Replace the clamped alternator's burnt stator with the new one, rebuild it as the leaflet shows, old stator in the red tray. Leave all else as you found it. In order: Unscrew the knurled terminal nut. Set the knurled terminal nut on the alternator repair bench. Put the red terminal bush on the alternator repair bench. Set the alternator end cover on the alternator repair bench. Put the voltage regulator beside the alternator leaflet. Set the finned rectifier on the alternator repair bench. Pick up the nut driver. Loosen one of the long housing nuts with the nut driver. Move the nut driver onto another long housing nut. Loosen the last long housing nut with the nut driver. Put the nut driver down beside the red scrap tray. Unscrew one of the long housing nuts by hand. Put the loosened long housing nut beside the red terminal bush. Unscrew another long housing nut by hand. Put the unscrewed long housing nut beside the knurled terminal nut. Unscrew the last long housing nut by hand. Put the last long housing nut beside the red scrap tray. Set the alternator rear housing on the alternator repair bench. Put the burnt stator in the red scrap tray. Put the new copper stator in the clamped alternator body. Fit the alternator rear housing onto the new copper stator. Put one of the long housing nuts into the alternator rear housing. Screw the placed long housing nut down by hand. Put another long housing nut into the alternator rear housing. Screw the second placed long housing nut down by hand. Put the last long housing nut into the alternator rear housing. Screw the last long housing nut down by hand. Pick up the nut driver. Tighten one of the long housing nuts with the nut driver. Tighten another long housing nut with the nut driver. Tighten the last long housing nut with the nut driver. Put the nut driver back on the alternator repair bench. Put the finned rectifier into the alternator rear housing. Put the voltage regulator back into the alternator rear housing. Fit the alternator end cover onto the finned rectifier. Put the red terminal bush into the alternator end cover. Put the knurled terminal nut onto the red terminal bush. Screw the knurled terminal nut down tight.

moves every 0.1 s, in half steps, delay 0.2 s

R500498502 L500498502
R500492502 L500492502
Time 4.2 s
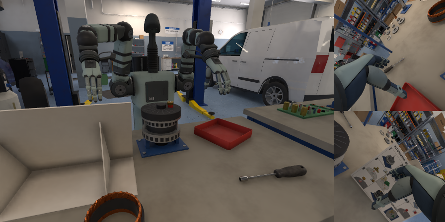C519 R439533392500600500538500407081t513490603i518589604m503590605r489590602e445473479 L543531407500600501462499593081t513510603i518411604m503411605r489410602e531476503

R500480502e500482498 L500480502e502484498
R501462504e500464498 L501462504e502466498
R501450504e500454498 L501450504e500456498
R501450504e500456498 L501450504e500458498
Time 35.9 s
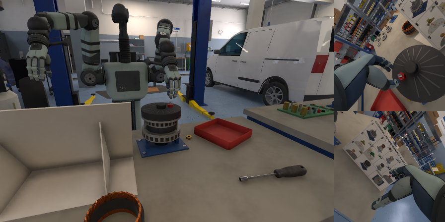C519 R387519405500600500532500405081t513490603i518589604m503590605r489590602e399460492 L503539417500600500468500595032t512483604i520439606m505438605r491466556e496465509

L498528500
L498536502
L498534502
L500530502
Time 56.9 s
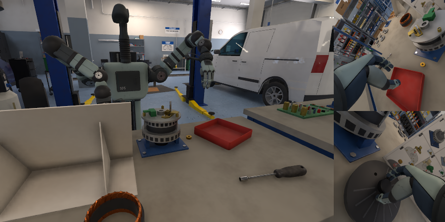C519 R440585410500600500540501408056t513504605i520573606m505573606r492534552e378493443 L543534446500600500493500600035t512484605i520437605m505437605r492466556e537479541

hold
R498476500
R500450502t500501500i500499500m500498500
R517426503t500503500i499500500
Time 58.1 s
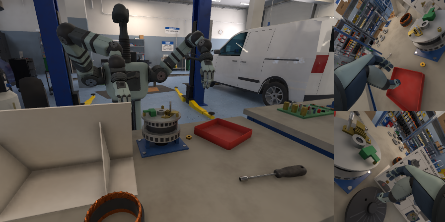C519 R460552409500600500536500407051t513508605i520572606m505572605r492534556e390479454 L543534446500600500493500600035t512484605i520437605m505437605r492466556e537479541

R588476500500502498500t500499500
R569488500500502498500
R547492501
R523494501
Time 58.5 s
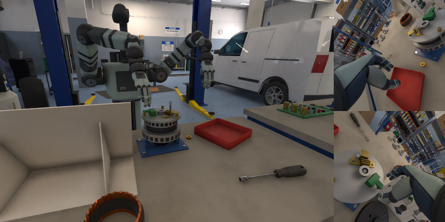C519 R479544409500600500534500406053t513507605i520572606m505572605r492534556e408478459 L543534447500600500493500600035t512484605i520437605m505437605r492466556e537479541

hold
hold
R496500501500502500500
hold
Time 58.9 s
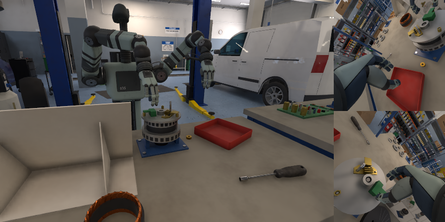C519 R484543409500600500534500406053t513507605i520572606m505572605r492534556e414480461 L543534447500600500493500600035t512484605i520437605m505437605r492466556e537479541

hold
R496514501
R496530501
R496538501
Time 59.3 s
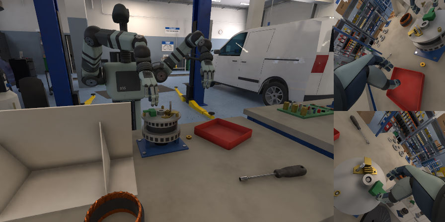C519 R484543409500600500533500406053t513507605i520572606m505572605r492534556e415480461 L543534446500600500493500600035t512484605i520437605m505437605r492466556e537479541

R498536500
R498532502
R498526502
R496514503
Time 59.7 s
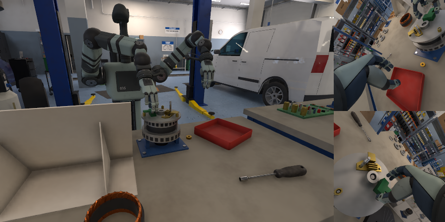C519 R484551409500600500533500406053t513507605i520572606m505572605r492534556e415483459 L543534446500600500493500600035t512484605i520437605m505437605r492466556e537479541

hold
hold
Rt500501500i500499500m500498500
Rt500504500i500496500m500495500
Rm500495500
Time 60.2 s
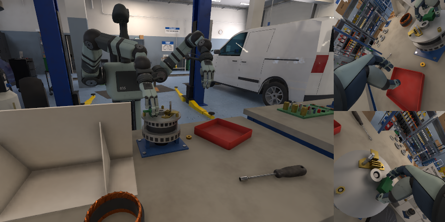C519 R484554409500600500533500406053t513507605i520572606m505572605r492534556e415484458 L543534447500600500493500600035t512484605i520437605m505437605r492466556e537479541

Rt500504500i500496500m500495500
Rt500504500i500496500m500495500
Rt500504500i500495500m500495500
Rt500504500i500495500m500495500
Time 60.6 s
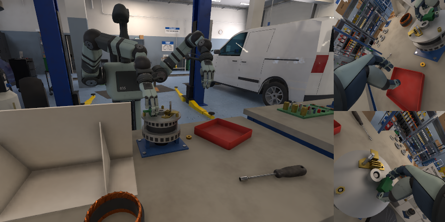C519 R484554409500600500533500406045t513510605i520568606m505567606r492534556e415484458 L543534446500600500493500600035t512484605i520437605m505437605r492466556e537479541

Rt500504500i500494500m500499500
Rt500499500i500497500
Rt501515497i499492498m500492497r500500498
Rt502530491i499485496m500484494
Rt504541483i498479493m499479491r500500497
Rm499480492
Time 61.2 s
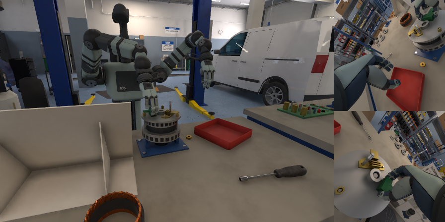C519 R484554409500600500533500406035t513515605i520562605m505563605r492534555e415484458 L543534446500600500493500600035t512484605i520437605m505437605r492466556e537479541

Rt504540483i498478493m499478492r500500498
Rr500500498
Rr500500498
hold
R498496502r500500498
R498490502
R498482502
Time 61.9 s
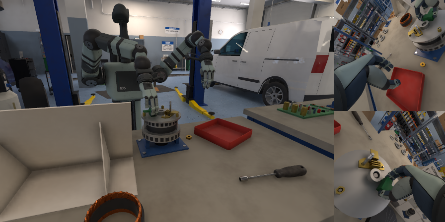C519 R484554409500600500533500406034t513516605i520562605m506562605r492534551e415484458 L543534446500600500493500600035t512484605i520437605m505437605r492466556e537479541

R498474502m499478491r500501498
R496470503
R496474501
R498474500
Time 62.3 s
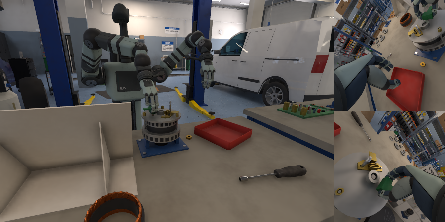C519 R484552409500600500533500406034t513516605i520562605m506562605r492534549e415483459 L543534446500600500493500600035t512484605i520437605m505437605r492466556e537479541

R498482500t505540482r500501499
hold
hold
hold
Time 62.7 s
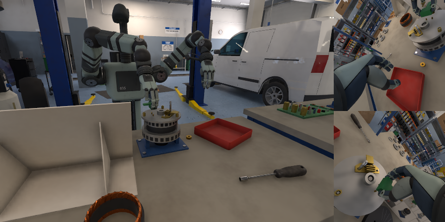C519 R484547409500600500533500406034t513516605i521562605m506562605r492535547e415481460 L543534446500600500493500600035t512484605i520437605m505437605r492466556e537479541

R479492496e482500490
R455486491
R425486485
R406490480
R395496477
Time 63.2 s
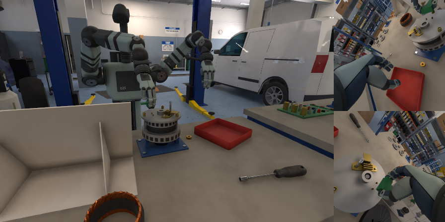C519 R480546408500600500533500406034t513516604i521562605m506562605r492536547e411480459 L543534447499600500493500600035t512484605i520437605m505437605r492466556e537479541

R393504475
R395520477
R399534478498500500500
R406550479
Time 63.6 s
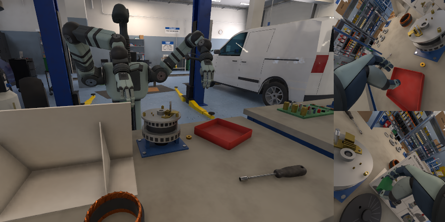C519 R462545404500600500533500406034t513516604i521562605m506562605r492536547e392477456 L543534446500600500493500600035t512484605i520437605m505437605r492466556e537479541

R412560479e428534476
R421570482e435540472
R425576483e442542475
R427578484e447544480
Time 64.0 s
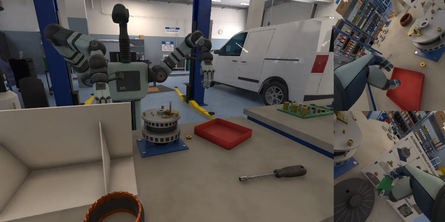C519 R442553399500600500533500406034t513516604i521562605m506562605r492536547e375481452 L543534447500600500493500600035t512484605i520437605m505437605r492466556e537479541

R427580484
R429580484
R434576485
R453570491
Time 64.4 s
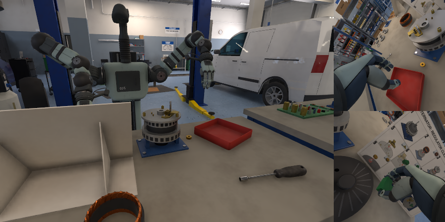C519 R426570396500600500533500406034t513516604i521562605m506562605r492536547e363490448 L543535446500600500493500600035t512484605i520437605m505437605r492466556e537479541

R475560497
R490544500
R498528500t504532489i498483496m499483494
R498514502t501511498i499494499m500494498
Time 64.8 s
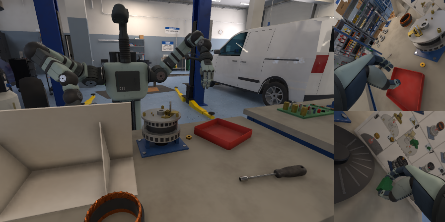C519 R414587393500600500533500406034t513516604i521562605m506562605r492536547e356499445 L542534446500600500493500600035t512484605i520437605m505437605r492466556e537479541

R498504502t499500500i500501500m500501500
Rt499500500
Rt499500500i500501500m500501500
Ri500501500
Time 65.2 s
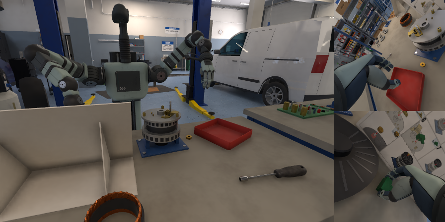C519 R414591393500600500533500406036t513514605i520563605m506563605r492536547e356501444 L543534446500600500493500600035t512484605i520437605m505437605r492466556e537479541

Rt500498499i500503500m500503500
R500498502t500494499i500506500m500507500r500499502
Rt500492500i500509500m499509500r500499504
Rt500492500i500510500m499510500r500499504
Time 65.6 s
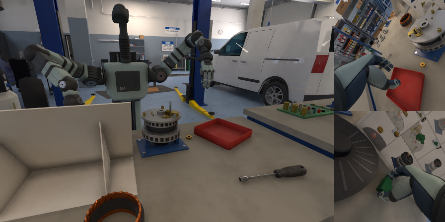C519 R414591393500600500533500406039t513513605i521564605m506564606r492536547e356501444 L543534446500600500493500600035t512484605i520437605m505437605r492466556e537479541

Rt500496501m499506500r500499505
Ri499502500m500501500r500499505
Ri499499500
Rt500501500
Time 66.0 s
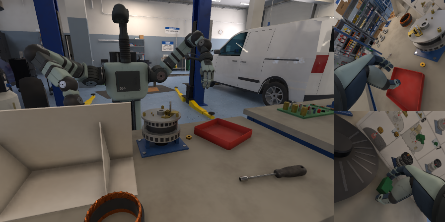C519 R414591393500600500533500406057t513505604i521574606m505575606r492534551e356501444 L543534446500600500493500600035t512484605i520437605m505437605r492466556e537479541

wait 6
R500500502
hold
hold
hold
Lt500501500i500499500m500501500
Lt500506501i499492502m499508496
Lt501513501i497485501m499519483
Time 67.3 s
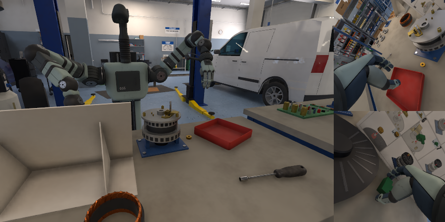C519 R414591393500600500533500406057t513505605i520575606m505574606r492534555e357501444 L543534446500600500493500600035t512484605i520437605m505437605r492466556e537479541

Lt501521499i495479498m500524467
Li496482497m501517464
Lt500512498i496489497m501507478
Lt500508498m500501490
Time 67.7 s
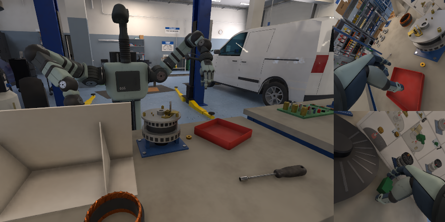C519 R414591393500600500533500406057t513505605i520575606m505574606r492534555e357501444 L543534446500600500493500600048t513500605i516418606m504460580r492466556e537479541

Lm500500496
hold
hold
hold
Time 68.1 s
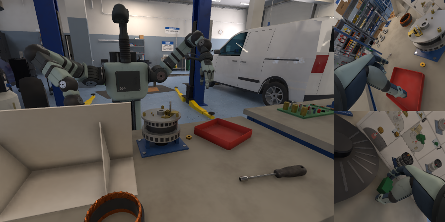C519 R414591393500600500533500406057t513505605i520575606m505574606r492534555e357501444 L543534446500600500493500600060t513509603i513411604m505463564r492466556e537479541

R500474502 L490502490499506506500t500492502i500509502
R500448502500496500500 L479504476501512514500t500488502i500513502
R509434502498484500500e481482518 L467508460500516520500t500486501i500514501
R517436505496472499500e477486519 L457510450499522527500t500488500i500512500
R522444506495464497500 L452512445500524531500t500490500i500511500
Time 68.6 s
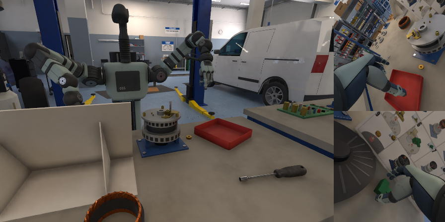C519 R415588393500600500534500406057t513505605i520575606m505574606r492534555e356498446 L541535445496600500496500600055t513507604i513416605m505463563r492466556e538480539

R522450506495462497500 L453514442503524532500t500490500i500511500
R522454506495460497500 L451514443504524530500t500490500i500505500
R524454505495460497500 L451514443504526530500t500498500i500504500
R523454503495462497500 L451514441506526531500t500498500
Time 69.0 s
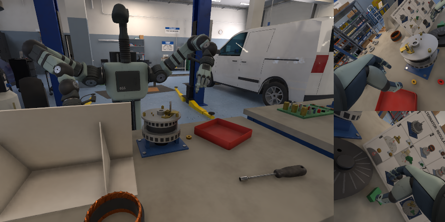C519 R419574394502600497555496417057t513505605i520575606m505574606r492534555e351496450 L530537432474597504514499599029t513490605i513434605m505463563r492466556e541484526

R524454505497462496500 L453516440508524531500t500501500i500501500
R522454506497460495500 L453518440508524529500t500495499i500505499m500500499r500500499
R522456506497460495500 L451518443510524529500t500499500i500501500m500500499r500500499
R522456506497462495500 L452520445512524528500t500498500i500501500
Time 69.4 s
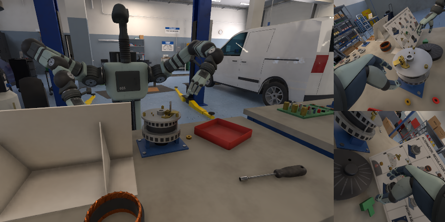C519 R424565394506600495576493436057t513505605i520575606m505574606r492534555e349494452 L520541420455588516532499595023t513486605i513437605m505463563r492466556e540493508

R524454505497462496500 L457522450512522526500i500498500m500500501r500500501
R524454505499462496500 L466520462508516521500i500499500m500500501r500500501
R524454505499460494500 L477514476507512513500
R524454507499460494500 L488506490
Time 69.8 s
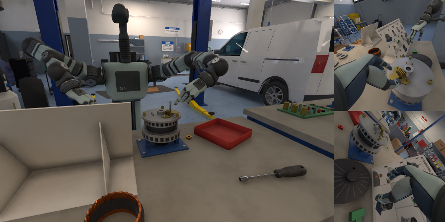C519 R428557395510599495590489457057t513505605i520575606m505574606r492534555e350493452 L510544409444577530546499589020t513484605i513439605m505463562r492466555e531508487

R524454507499462494500 L494500501500502502500
R524454507501462494500
R526456505501462494500
R523458503501462496500 L499500504
